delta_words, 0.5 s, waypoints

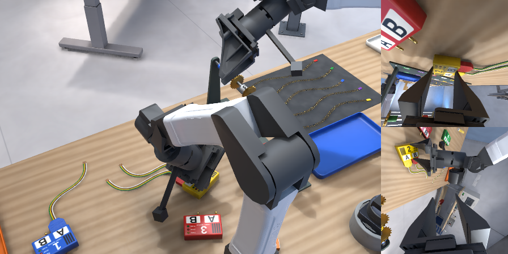R 70 509 673, -76 50 -41, -16 -76 -63, 48. L 10 731 577, 41 78 46, -76 2 65, 49. Camera 757, 0 70 72, 100 1 0

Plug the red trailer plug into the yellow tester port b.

R left 1 down 18 near 7 ccw 3 tipright 1 L left 1 up 14 away 1 tipaway 0 close 10
